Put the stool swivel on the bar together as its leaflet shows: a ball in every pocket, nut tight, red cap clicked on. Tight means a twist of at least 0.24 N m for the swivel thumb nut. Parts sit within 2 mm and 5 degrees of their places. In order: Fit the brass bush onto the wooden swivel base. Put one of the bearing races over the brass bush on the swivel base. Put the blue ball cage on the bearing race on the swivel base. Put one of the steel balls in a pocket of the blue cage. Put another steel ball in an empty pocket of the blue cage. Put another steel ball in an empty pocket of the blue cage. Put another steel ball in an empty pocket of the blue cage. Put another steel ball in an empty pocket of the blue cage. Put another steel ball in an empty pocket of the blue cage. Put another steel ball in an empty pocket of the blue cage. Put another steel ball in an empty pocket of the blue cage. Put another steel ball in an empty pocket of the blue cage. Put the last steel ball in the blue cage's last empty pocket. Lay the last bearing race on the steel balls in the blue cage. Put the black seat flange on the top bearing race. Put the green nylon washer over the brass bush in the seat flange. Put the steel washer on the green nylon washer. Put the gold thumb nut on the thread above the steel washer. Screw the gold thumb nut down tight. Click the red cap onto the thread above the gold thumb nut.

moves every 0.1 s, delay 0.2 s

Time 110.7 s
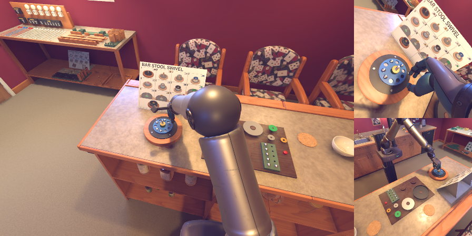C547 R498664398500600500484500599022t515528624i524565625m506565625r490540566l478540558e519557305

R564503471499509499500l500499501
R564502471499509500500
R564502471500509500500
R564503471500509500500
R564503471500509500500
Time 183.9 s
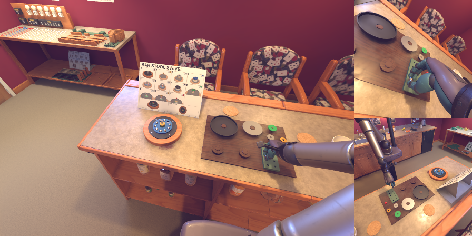C547 R606673350499600500536501593008t516536624i523558625m507559626r490541557l479540553e591548273

R440492530
R444493528500498502500t500505499i500498500m500498500r500502499
R447494527t500504499m500498500
R451494525499499501500t500495502i500503501m501503502r500498510l501497508
R452494524499498501500t500501500i499500500m500500501r500498508l501498507
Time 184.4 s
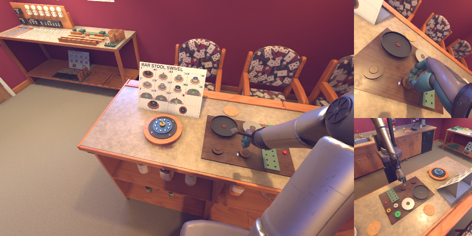C547 R582670362497600498534503594000t516544622i523556624m506554623r490542556l478542551e570544287

R452493524499498501500t500497501i500501501m500501501r500499508l500498507
R455494522500498501500t500503499i500498500m500498499r500500501l500500501
R470495515500499501500t499495502i501500501m500502501r500500502l500500501
R486498506
hold
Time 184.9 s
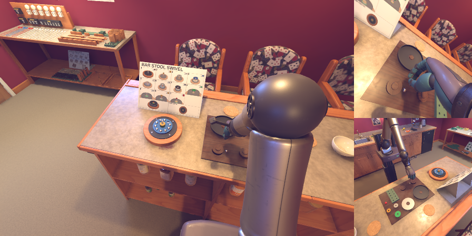C547 R561667373495600497532504595000t516543623i523556625m506554624r490540565l479539559e543545296

hold
hold
hold
hold
hold
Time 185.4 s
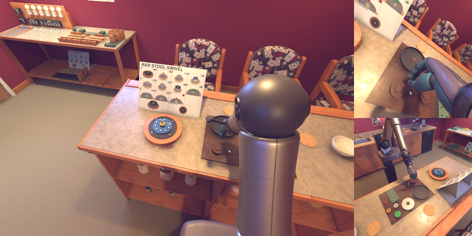C547 R559667374494600497532505595004t515538625i524557626m506556626r490540566l479539559e538546296

hold
hold
R506502495t500489500i500511500m500511500
R511506491501500499500t500488500i500512500m500512500
R519513486501500498500
R523518483502500497500t500495500e556502501
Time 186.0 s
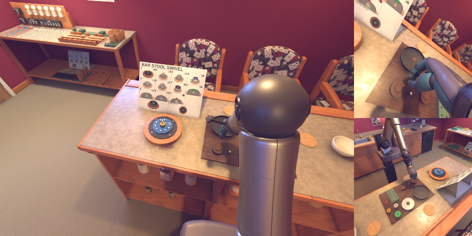C547 R560667374495600497532505595007t515536625i524558626m506558626r490540566l479539559e539545296

R525522481502500497500e558506502
R522522483502500497500e553510502
R518521486502500498500e544512504
R511520490e533513507
R506516494e522512508
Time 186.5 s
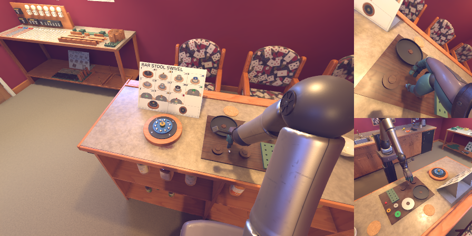C547 R569675368499600499532501595028t515526625i524568626m506568626r490540566l479539559e560547297

R502510497e512508506
Re504504503
hold
hold
R500499499
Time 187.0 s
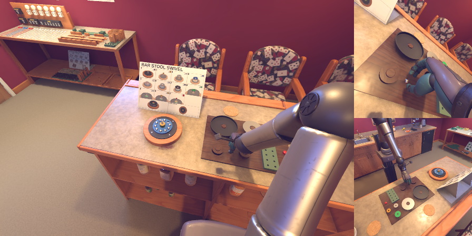C547 R572682365500600500532500595028t515526625i524568626m506568626r490540566l479539559e569551299

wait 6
R501500499
hold
hold
hold
R500507499
R500515499
R500520499
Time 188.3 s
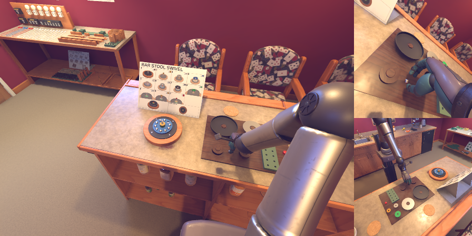C547 R572682365500600500532500595028t515526625i524568626m506568626r490540566l479539559e569551299

R501519499
R501512499
hold
hold
hold
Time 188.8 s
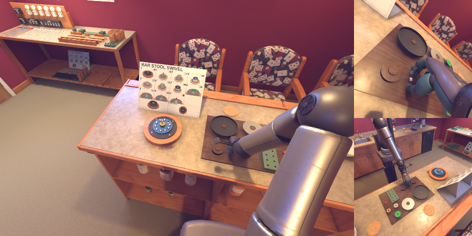C547 R572689365500600500532500595028t515526625i524568626m506568626r490540566l479539559e574556304

Rt500507500i500494500m500495500
hold
Rt500507500i500494500m500494500
Rt500506500i500494500m500494500
Rt500505500i500494500m500494500
Rt500502499i500498499m500499499
